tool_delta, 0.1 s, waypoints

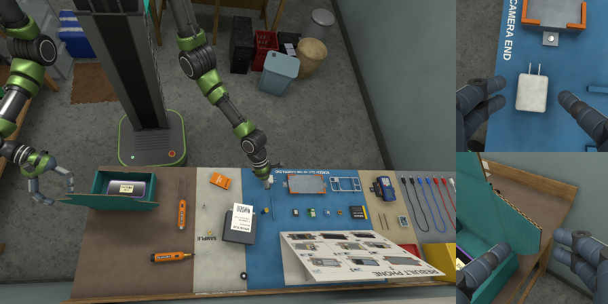R -458 796 170, 49 50 -71, -80 -8 -60, 45, tips 0 -32 146, 12 30 146, -12 30 146. L 291 913 299, 47 88 2, 3 1 -100, 55, tips 0 37 145, 12 -36 147, -12 -36 147. Base. Camera 958, 11 91 41, 99 -12 0

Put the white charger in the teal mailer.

R500500499500499501500t500500500i500500501m500500501 L490500519501501499499t500500500i500500500m500500500 B500501500
